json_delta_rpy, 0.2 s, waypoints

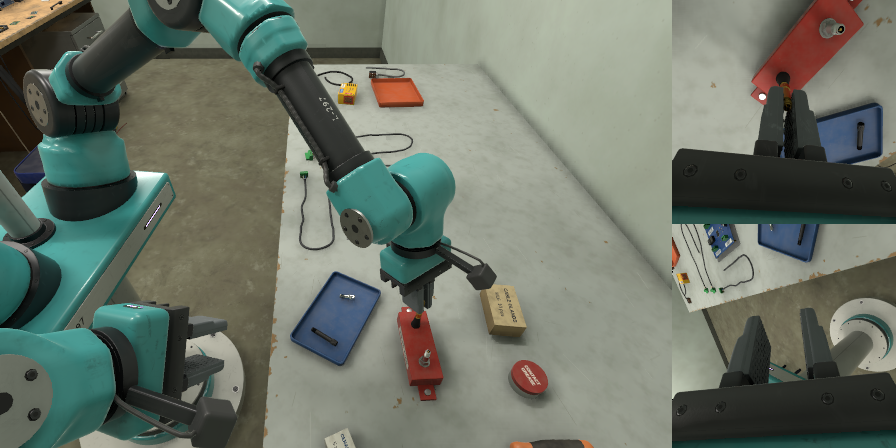R 475 -281 211, 34 63 -70, 2 -75 -66, 30. L 725 -112 86, 17 -20 -96, -76 -64 0, 6. Camera 623 -451 565, -6 71 -70, 100 10 2

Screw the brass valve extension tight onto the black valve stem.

{"right": {"position": {"x": 0.5, "y": 0.3, "z": -0.1}}, "left": {"position": {"x": 3.9, "y": 2.4, "z": 0.0}, "rotation": {"roll": 0.3, "pitch": -0.1, "yaw": -21.8}, "grip": 0.00}}
